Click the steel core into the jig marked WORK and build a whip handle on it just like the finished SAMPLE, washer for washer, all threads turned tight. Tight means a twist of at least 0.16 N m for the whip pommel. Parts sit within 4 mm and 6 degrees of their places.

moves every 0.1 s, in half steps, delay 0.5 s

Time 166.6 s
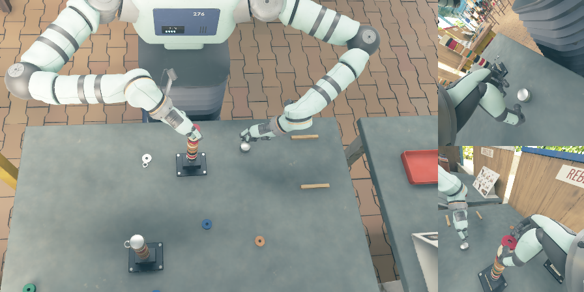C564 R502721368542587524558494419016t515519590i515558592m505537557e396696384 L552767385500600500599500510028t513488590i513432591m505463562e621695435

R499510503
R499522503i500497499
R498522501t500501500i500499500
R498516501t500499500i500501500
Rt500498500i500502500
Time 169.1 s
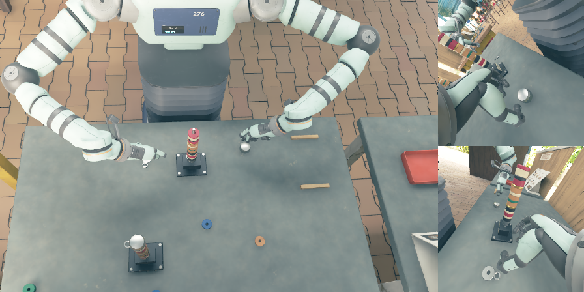C564 R468759367513588545597497477029t513511591i513567591m505536562e384716398 L552767385500600500599500510028t513488590i513432591m505463562e621695435

R481526507499482503500
R491512504499490503500
hold
hold
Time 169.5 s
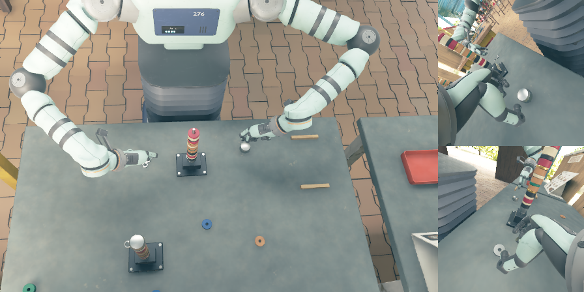C564 R460771370500588547600499502029t513511591i513567591m505536562e387721398 L552767385500600500599500510028t513488590i513432591m505463562e621695435

R515508508t500502500i500498500
R530520512t500503500
R531524513t500502500
R525524510
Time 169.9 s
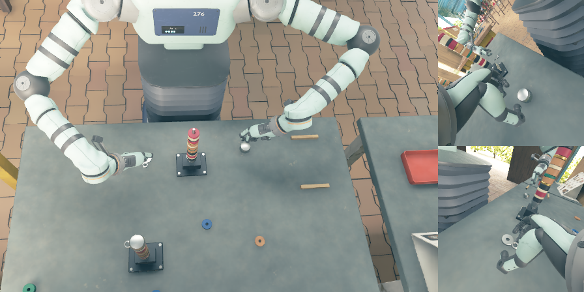C564 R457775370495588547599500510029t513511591i513567591m505536562e388722397 L552767385500600500599500510028t513488590i513432591m505463562e621695435

R514524506
R507520505
R502510504
hold
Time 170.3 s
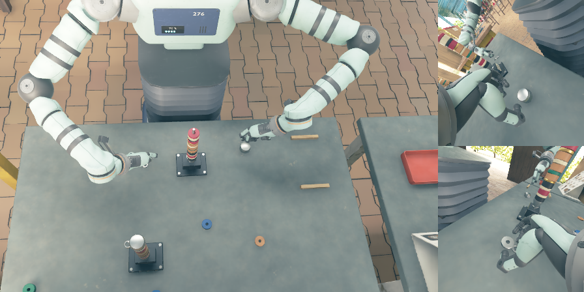C564 R463780372495588547599500510026t513513591i513566591m505536562e391725397 L552767385500600500599500510028t513488590i513432591m505463562e621695435

hold
hold
R499504503
R499510503t500502500i500497500
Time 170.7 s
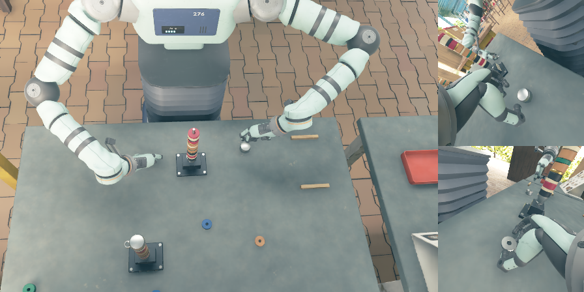C564 R464784373495588547600500510026t513513591i513566591m505536562e393728397 L552767385500600500599500510028t513488590i513432591m505463562e621695435

Rt501504500i501495500
R499504503
Rt500504500i501495500
Ri500496500
hold
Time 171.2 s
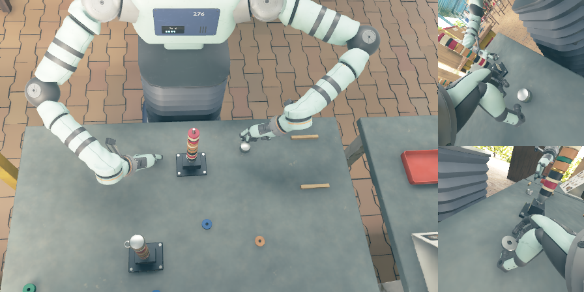C564 R464785373495588547600500510026t513513591i513566591m505536562e393728397 L552767385500600500599500510028t513488590i513432591m505463562e621695435

Rt499503501i500498501
hold
Rt499504500
Ri500497499
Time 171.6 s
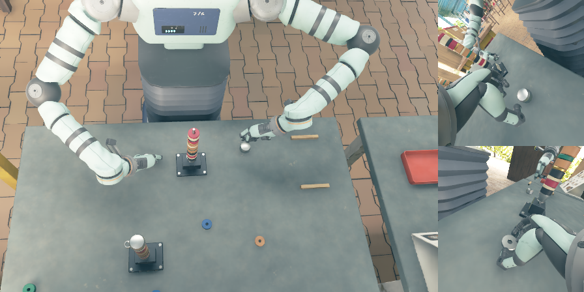C564 R464785373495588546599500510020t515516590i515560591m505536562e394729397 L552767385500600500599500510028t513488590i513432591m505463562e621695435

Rt499503499i500496499m500500499
Rt499504499m500500498
R499500503i501496499
R499482503t499504499i501495499m500500498
R499460503t499505499i501494499m500500498
R503440501500504500500t500506498i501493498m500500497
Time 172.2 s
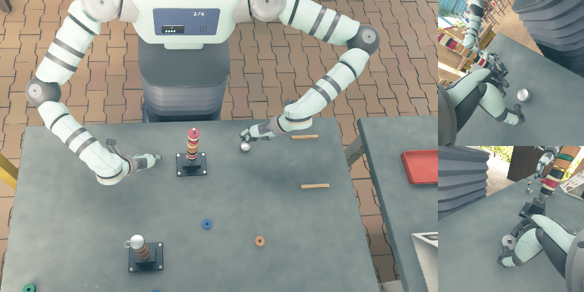C564 R464785373495588546600500510016t515518590i514558591m505536561e394729397 L552767385500600500599500510028t513488590i513432591m505463562e621695435

R506432499502512499500t500507498i501492497
R512432496502522499500i501491497m500500497
R517432494500530500500
R519432493500536500500m500500497
R521432492502536499500
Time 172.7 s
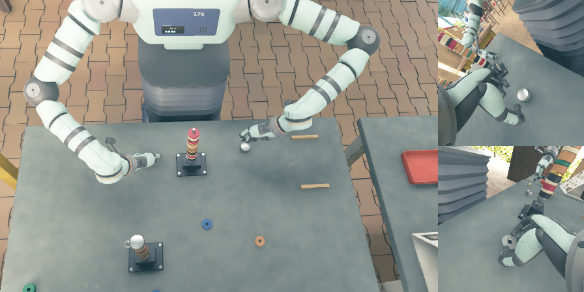C564 R464780373495589546600500510016t514519591i515558592m505536559e391725397 L552767385500600500599500510028t513488590i513432591m505463562e621695435

R521432494501536497500i501493497m500500498
R521432494499536498500t500506498m500501498
R521434494500536500500t500505498i501494497
R521434494500536500500
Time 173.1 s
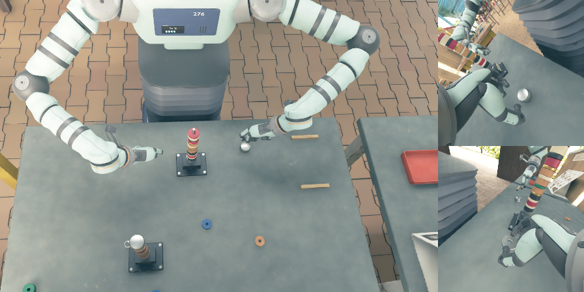C564 R468765372504589546600501491016t514519591i514558592m505536556e386718397 L552767385500600500599500510028t513488590i513432591m505463562e621695435

R521432494499536498500t500504498i501495498
R521432494499538498500m500500501
R522432496502536499500
R522432496502536499500i501494498
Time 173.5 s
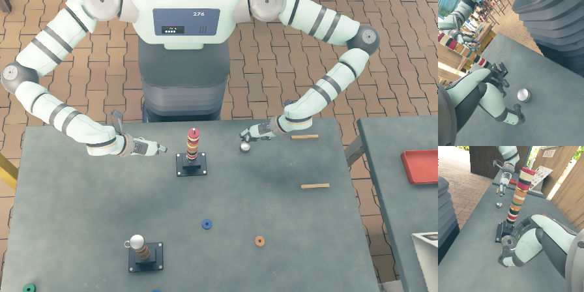C564 R473751370516589544593500464016t514519591i514558592m505537553e382710397 L552767385500600500599500510028t513488590i513432591m505463562e621695435

R521434494499536498500
R524436495499536498500
R530446496500536500500
R538458499500536500500
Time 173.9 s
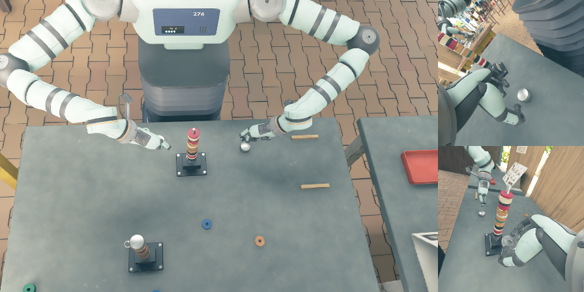C564 R478736368528589537580500439016t514519591i514558592m505537553e381700396 L552767385500600500599500510028t513488590i513432591m505463562e621695435

R543472501500534500500
R541484502500530500500
R534492501500522500500
R524496504499516498500i500495498
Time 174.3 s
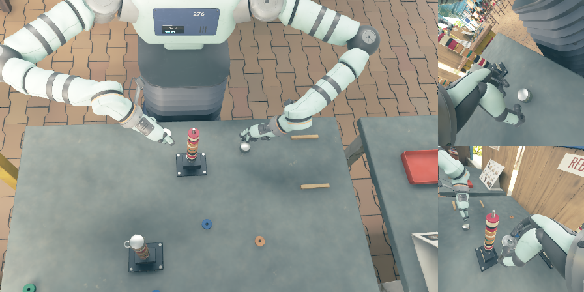C564 R484723366537588528560500420016t514519591i514558592m505537554e383690393 L552767385500600500599500510028t513488590i513432591m505463562e621695435

R511498504t500503499
R502498504t500502499i500496498m500500501
Rm500500502
Ri501496498
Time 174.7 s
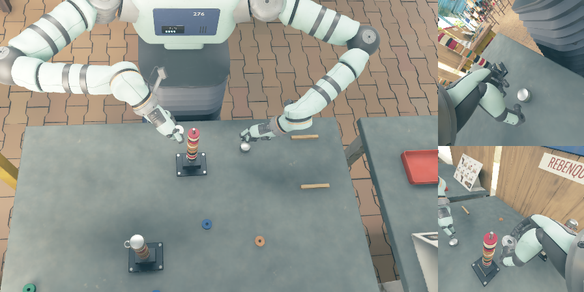C564 R493718365543589519540500408016t514519591i514558592m505537554e392687387 L552767385500600500599500510028t513488590i513432591m505463562e621695435

Rm500500502
hold
R504496503
R511496508
